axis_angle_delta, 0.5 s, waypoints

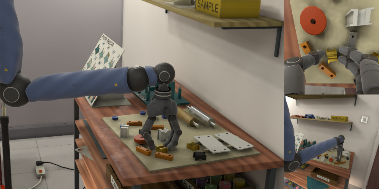R 289 -783 794, 0 0 -100, 67 -74 0, 37, tips 0 -30 176, 15 29 178, -15 29 178. Base. Camera -1152 -1304 1464, 88 37 -30, 39 -92 4

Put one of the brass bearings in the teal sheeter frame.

position: 0.0 0.0 -0.1; rotation: -0.84 -0.54 0.02 0.1; gripper: 2.7; thumb: 0.0 0.5 0.0; index: 0.0 -0.5 0.0; middle: 0.0 -0.5 0.0
base: 0.0 0.0 0.0
